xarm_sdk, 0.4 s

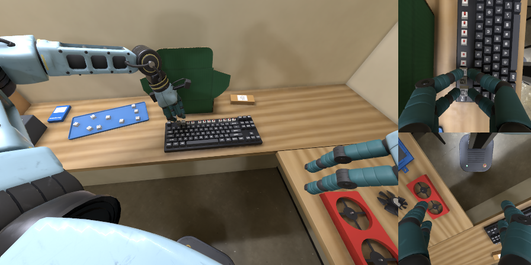R 284 -151 1255, 0 0 -100, 0 100 0, 112, tips 19 -66 131, 19 66 131, -19 66 131, -19 -66 131. L 473 280 1073, 15 -25 -96, -85 -52 0, 4, tips 19 11 130, 19 -9 129, -19 -14 131, -19 12 130. Base. Camera 123 32 1476, 58 27 -77, 42 -91 0
right.set_servo_cartesian([284.3, -151.3, 1255.1, -179.8, -0.1, 180.0])
right.set_gripper_position(850)
right.move_thumb(18.6, -65.9, 131.1)
right.move_index(18.6, 65.8, 131.2)
right.move_middle(-18.6, 65.7, 131.2)
right.move_ring(-18.6, -65.7, 131.2)
left.set_servo_cartesian([473.2, 279.6, 1072.7, 179.9, -17.1, -58.3])
left.set_gripper_position(30)
left.move_thumb(18.6, 11.2, 129.8)
left.move_index(18.6, -9.0, 128.8)
left.move_middle(-18.6, -14.3, 130.6)
left.move_ring(-18.6, 12.4, 130.2)
base.move(0.0, 0.0, 0.0)

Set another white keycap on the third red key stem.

right.set_servo_cartesian([284.0, -151.6, 1255.1, -180.0, -0.1, 180.0])
right.move_thumb(18.6, -65.8, 131.2)
right.move_index(18.6, 65.7, 131.2)
left.set_servo_cartesian([501.0, 236.8, 1061.9, 179.9, -18.3, -58.4])
left.set_gripper_position(25)
left.move_thumb(18.6, 11.3, 129.1)
left.move_index(18.6, -9.3, 128.7)
left.move_middle(-18.6, -9.5, 128.7)
left.move_ring(-18.6, 8.2, 128.9)
base.move(0.2, 0.0, 0.0)
